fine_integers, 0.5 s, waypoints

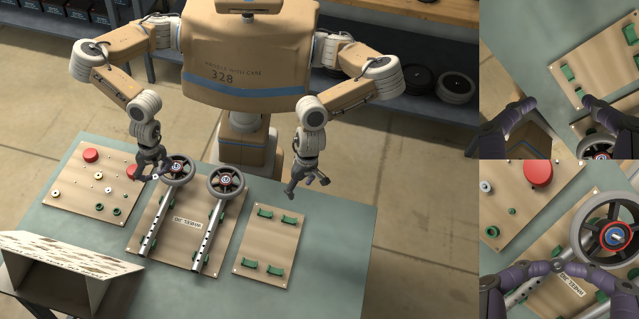R 392 -227 116, 1 0 -100, -60 80 -1, 15, tips 0 -18 130, 0 14 131. L 399 219 171, 0 0 -100, 79 -62 0, 57, tips 0 37 146, 0 -36 147. Base. Camera 1173 145 1344, -59 -8 -81, -15 99 1
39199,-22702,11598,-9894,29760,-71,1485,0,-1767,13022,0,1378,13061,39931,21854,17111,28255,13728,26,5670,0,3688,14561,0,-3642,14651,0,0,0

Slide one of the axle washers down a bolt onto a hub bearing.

36701,-6138,11751,-9918,29788,29,0,0,-1375,12836,0,781,12786,39943,21924,17090,28245,13723,23,5722,0,3723,14566,0,-3722,14655,-4,3,2
